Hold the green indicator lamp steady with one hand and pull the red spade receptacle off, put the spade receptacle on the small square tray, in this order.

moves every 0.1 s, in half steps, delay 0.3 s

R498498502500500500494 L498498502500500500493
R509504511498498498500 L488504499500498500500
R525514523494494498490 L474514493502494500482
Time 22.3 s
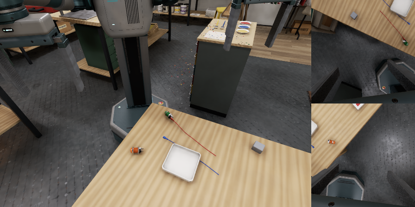C542 R431562334500600500401500489128e368508390 L571557377500600500401500489128e605502455

R552530541488490495500 L453528483502490500500
R575542556484486493489 L433544474504486500486
R594552569480482493500 L418558467504482502500
R604556578478480491489 L406566465504480502485e454510425
R610560582478480491500 L402570463504480502500e450514423
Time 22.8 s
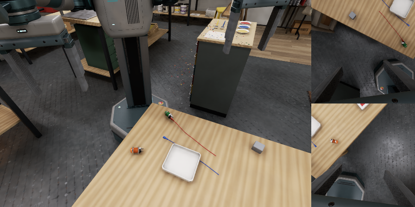C542 R436565337501600496401501486101e367509390 L567560375500600501401500486095e604502452

R611560586479480489489 L398570460504480502485e444514421
R613560586479480489500 L398570460504480502500e440518421
R614560584479480489489 L398570460504480502486e436520420
R614560584478478491500 L398570460504480502500
R614560584478478491489 L398570460504480502485
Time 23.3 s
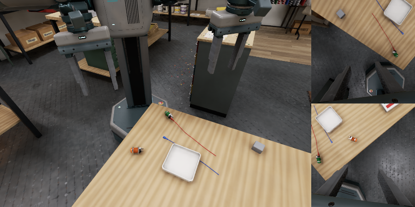C542 R457577352507598482404502473079e370513389 L549573368498600505404500473064e596504439

R613558586478478491500 L398572460504478504500
R613560586480480491489 L400574462504478504491
R612564576480480491500 L406580469504480502500e429542434
R613574558479480489500 L417590477504480502500e437548442
R605582530479478489500 L435594488504480502500e450550455
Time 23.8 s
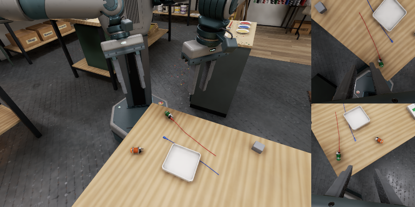C542 R480589368516594469409503460046e382519385 L530588360496600508409500459026e583509424

R590584499479478489500 L452590497504480502500e466552468
R567574478480482491500 L468578504504482502500e479548479
R548558471482486493500 L479560509502484502500e489536487
R527538475488490495500 L488538507
L494520508
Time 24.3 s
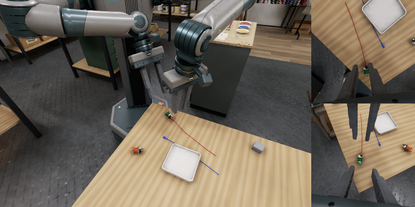C542 R501604375527587460415502447046e400529384 L516605356494599511415500447026e572518414

R502506492 L498506504500498500500
hold
hold
L498498502
hold
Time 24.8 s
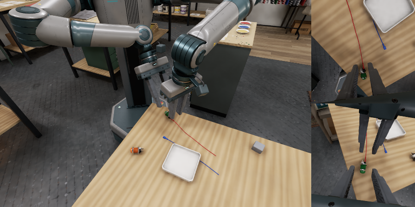C542 R506611371531584456418500442046e404536384 L514612357492599511418500442026e571522413

hold
hold
R496496504 L496496504
hold
hold
L498496502
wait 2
R504512492498498498500 L498516504500498500500
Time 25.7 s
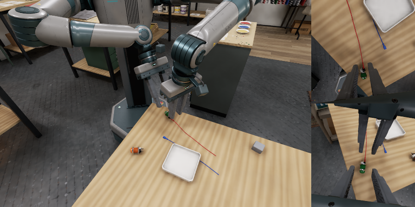C542 R505611371531584456418500442046e403536384 L514612357492599511418500442026e571522413

R513526483498496498495 L498534506500496500500
R517540477 L498548506
R517542475500496500494 L498550506
R515540479500498500500 L496546506500498500500
R513534483 L496540508
R509522488 L496526506
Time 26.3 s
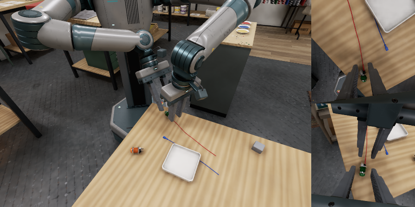C542 R507615368532584456419500441036e404538384 L514617357492599512419500441026e571524412

hold
hold
R498498502498500500464 L498500502
R498498502
hold
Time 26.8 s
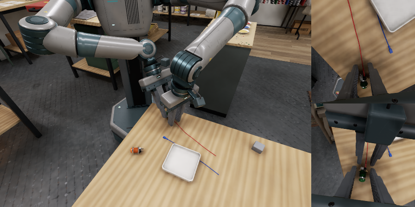C542 R510621365533584456420500441036e406543384 L513624358492599512420500441026e571529412

hold
hold
L498498502500500500474
hold
hold
hold
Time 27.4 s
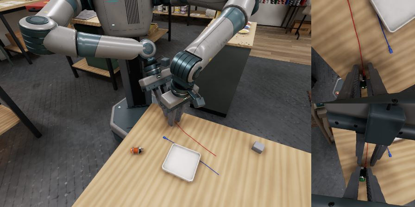C542 R510621365533583455420500440016e406543384 L513624358492599511420500441026e571529412

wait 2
L500498498
R496500504 L502498496
L507498490
R496500508 L509498486
R494500508502500500500 L513496483
L515496481
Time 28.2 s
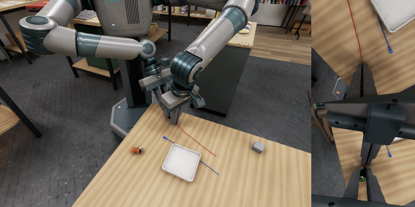C542 R510621365533583455420500440016e406543384 L513624358492599512420500441003e571529412

L519496477
L519496475
hold
R493500512
L500500500
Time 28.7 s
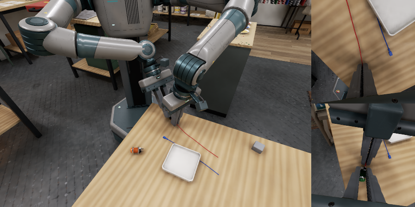C542 R510621364534582454420500440016e406543384 L514624356490599514419500441003e570530411

hold
hold
R498500504502500500530 L498478498498500500500e494484498
L498454494496500498500e494472498
R498498502500500500500 L499420488494500496500e492454498
L499396484494500496500e492444500
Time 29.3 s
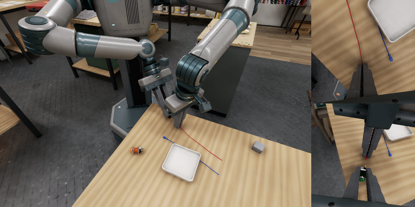C542 R509621366533583456420500441017e405543384 L516624354492599512420500441003e570530411

L497380476492500494500
R498494504 L498374464492500494500
R493482510 L495390438490500491500
R485464519 L495416412490500491500
R468442528 L494460390488500491500e410498455
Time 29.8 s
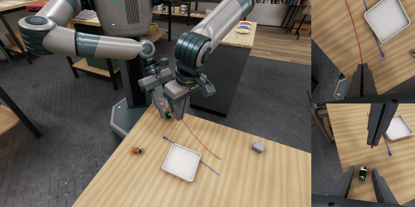C542 R509621366533583456420500441046e405543384 L517607350494600507420500441003e570521412

R454426540 L493498379488500491500e393524446
R432418540 L492540383488500491500e389548448
R416420541 L494568396488500491500
R404426539 L496586418488500491500
R400430537 L497588440488500493500
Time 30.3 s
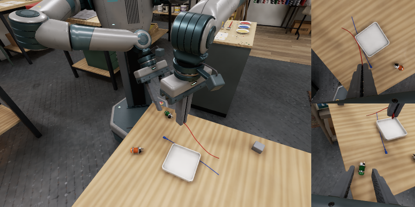C542 R504612370533583456420500441046e402538384 L516596331499600502420500441003e558516406

R406436533 L500576464490500493500
R416446529e423452512 L501560478
R435458524e437464511 L501538490
R451468517
R471480510 L500506500498500500500
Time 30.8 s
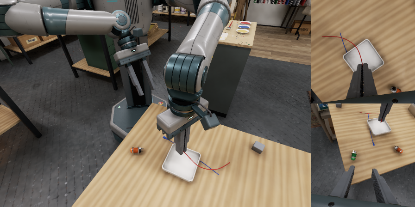C542 R486598377533583455420500440046e386527384 L515611317503600496420501440003e542528400

hold
hold
L500498504
hold
hold
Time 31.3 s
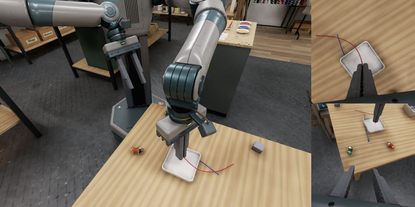C542 R479593380533583456420500440046e377522386 L515615316504600495420500441003e540531399

hold
hold
L502498504
R502500504
hold
hold
R500498502
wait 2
L500510506
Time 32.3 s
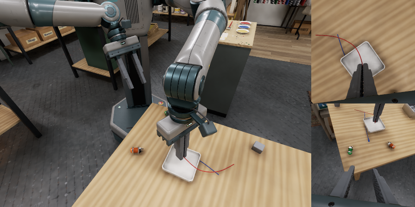C542 R479593380533583456420500441046e377522386 L515615316504600495420500441003e540531399

L500522506
L500532506
L500532504
L500530504
L500524504
L500516504
hold
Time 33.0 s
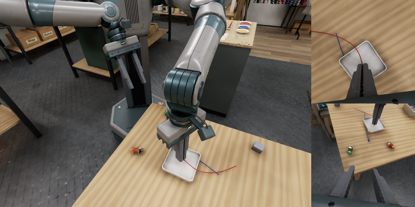C542 R479593380533583456420500441046e377522386 L515619316504600495420500441003e540534399

L500502502
hold
hold
hold
L500498504500500500517
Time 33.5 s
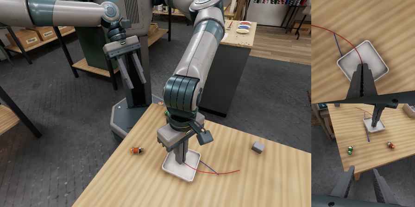C542 R479593380533583456420500441046e377522386 L515623316504600495420500441003e540536399

hold
hold
hold
L500484504
L500462504e494478498
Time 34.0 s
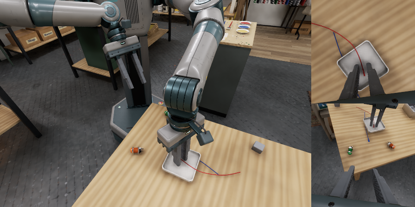C542 R479593380533583456420500441046e377522386 L515623316504600495420500441020e540536399

L500430508
L501400520
L500384534
L499386550
L499402554e549430525
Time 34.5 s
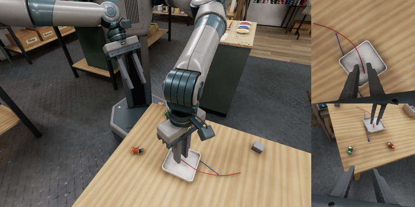C542 R479593380533583456420500441046e377522386 L515617317504600495420500440020e541533399

L499424548
L500448536
hold
hold
hold
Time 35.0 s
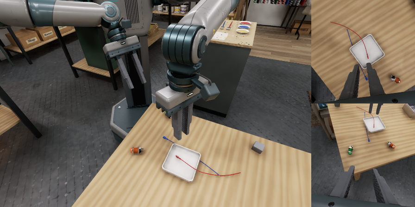C542 R479593380533583456420500440046e377522386 L515598325504600494420500440020e551518403

hold
hold
hold
hold
hold
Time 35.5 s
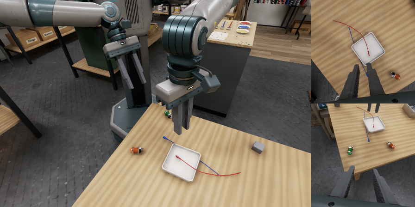C542 R479593380533583456420500441046e377522386 L515596326504600495420500441020e553515405

hold
hold
hold
hold
hold
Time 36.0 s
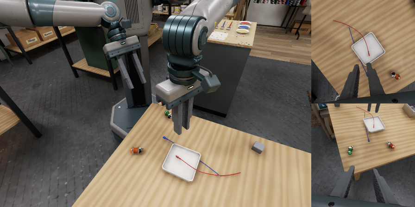C542 R479593380533583456420500441046e377522386 L515596326504600495420500441020e553515405

done
